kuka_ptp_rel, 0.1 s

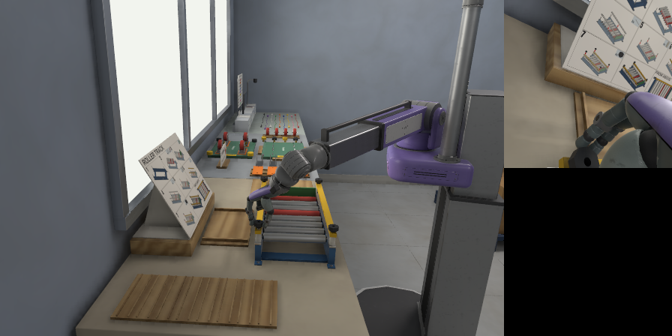R joints -60 85 250 -36 -77 83, 528 617 131, 0 2 -100, 96 -28 0, 27, tips 13 27 122, 24 67 123, 7 70 123, -8 29 64, -17 31 56. Torso joints 700. Base. Camera 220 1639 633, 29 -91 -29, -95 -31 1

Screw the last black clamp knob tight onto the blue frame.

PTP_REL {A1 0.53, A2 -0.09, A3 -12.3, A4 1.09, A5 4.69, A6 -7.37}
GRIP(33.6)
SET_thumb({thumb_x 0.0, thumb_y -4.0, thumb_z 0.0})
SET_index({index_x 0.0, index_y 4.7, index_z -0.1})
SET_middle({middle_x 0.0, middle_y 5.0, middle_z 0.0})
SET_ring({ring_x 0.1, ring_y -0.1, ring_z 1.5})
